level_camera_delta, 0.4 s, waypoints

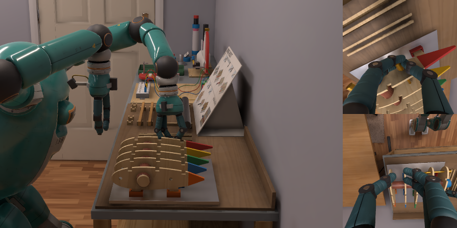R -183 427 1279, 0 100 0, 1 0 100, 15, tips 0 -17 146, 12 15 147, -12 15 146. L 9 548 1499, 9 98 -16, 88 -15 -46, 0, tips 0 10 145, 12 3 142, -12 -14 147. Base. Camera 628, 0 29 96, 100 -1 0

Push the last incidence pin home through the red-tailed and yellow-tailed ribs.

R500500500500500500500t500500500i500500500m500499500 L500500495t500493497i500502499m500509496 B500500500
